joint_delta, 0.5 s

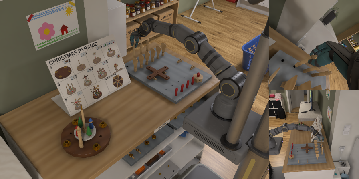R joints 1 56 -3 45 -5 38 11, 729 -24 151, 9 -2 -100, 98 -17 9, 11, tips 12 28 105, 20 51 105, 6 51 105. Torso joints 584. Base. Camera -308 984 971, 56 -54 -63, -69 -72 1

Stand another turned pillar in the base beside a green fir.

R498485501477501538497489t502511497i499494498m500495498 B500500500
